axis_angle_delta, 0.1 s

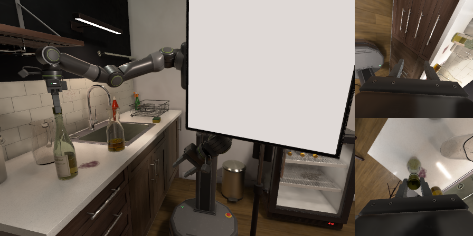R 627 -537 1214, 0 0 -100, -63 -78 0, 32. L 548 -37 971, -14 -71 -69, 20 -70 68, 55. Camera 1213 131 1359, -94 -26 -24, -26 96 -1

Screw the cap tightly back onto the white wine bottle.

right position: 0.0 0.0 -0.7; gripper: 0.0
left position: 0.0 0.0 0.0
